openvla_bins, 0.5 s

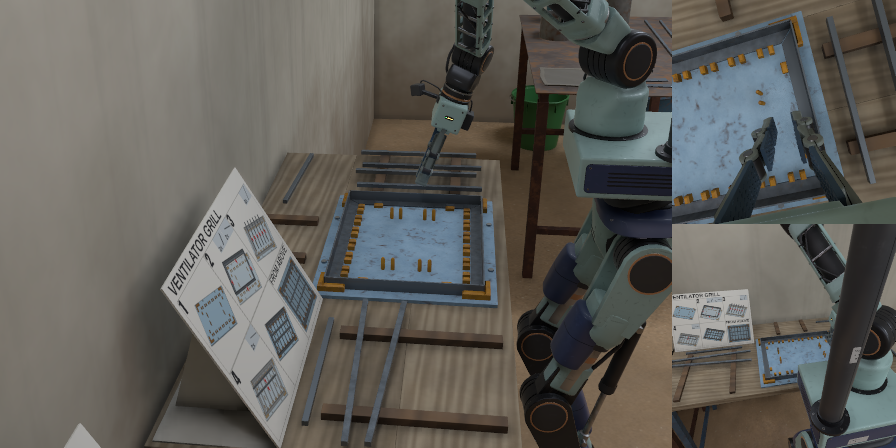R 192 -111 1934, -31 83 46, 13 -44 89, 23. Base. Camera 860, -2 -90 -45

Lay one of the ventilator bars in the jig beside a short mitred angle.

169 93 179 128 129 126 43 128 128 128
